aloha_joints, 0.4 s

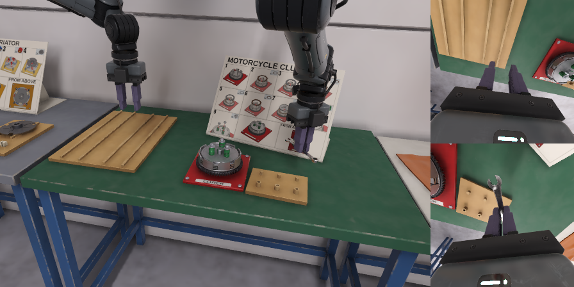R joints -35 -8 12 104 0 -67 135, 181 -284 110, 0 0 -100, 51 -86 0, 10. L joints 7 51 -65 115 -53 -57 -54, 181 212 177, 0 0 -100, 8 -100 0, 32. Torso joints 756. Base. Camera -579 -187 488, 87 17 -46, 20 -98 3
[0.125, 0.889, -1.132, 2.001, -0.929, -0.994, -0.949, 0.34, -0.619, -0.145, 0.207, 1.807, -0.007, -1.174, 2.355, 0.11, 0.756, 0.000, 0.000, 0.000]

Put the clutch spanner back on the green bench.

[0.126, 0.888, -1.131, 2.001, -0.932, -0.994, -0.947, 0.34, -0.442, -0.159, 0.480, 1.716, -0.215, -1.243, 2.296, 0.00, 0.756, 0.000, 0.000, 0.000]
